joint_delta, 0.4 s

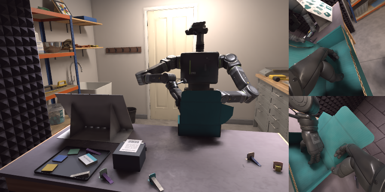R joints 71 34 -73 91 63 -51 15, 566 -57 1039, 13 11 -98, 73 66 17, 37, tips 15 21 124, 24 73 126, 6 74 125, -10 40 66, -22 39 60. L joints 50 21 -53 79 67 -66 -30, 515 37 918, 1 0 -100, -36 93 0, 55, tips 15 -13 125, 24 -83 126, 6 -83 125, -10 -40 66, -21 -39 59. Torso joints 390. Base. Camera 1679 75 1414, -92 -30 -24, -30 95 -4

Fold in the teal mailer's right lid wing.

R496572517470750506174501t500501500i500500500m500500500r500500499l500499500 L487501498493502511489501t503500500i500500499m500499501r500500500l500500500 T499
